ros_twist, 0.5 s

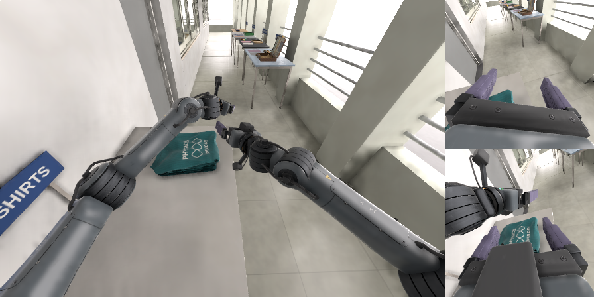R 700 141 1158, 77 61 -19, 56 -78 -28, 94. L 860 230 1161, 92 9 -37, -1 -97 -26, 94. Base. Head 18 42. Camera 239 26 1477, 71 23 -67, 31 -95 0

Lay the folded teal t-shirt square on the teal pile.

right_twist: {linear: {x: -0.001, y: 0.000, z: 0.088}, angular: {x: 0.00, y: 0.00, z: 0.00}}
right_gripper: {position: 0.094}
left_twist: {linear: {x: -0.001, y: 0.000, z: 0.089}, angular: {x: 0.00, y: 0.00, z: 0.00}}
left_gripper: {position: 0.094}
cmd_vel: {linear: {x: 0.000, y: 0.000}, angular: {z: 0.000}}
head: {pan: 0.00, tilt: 0.00}
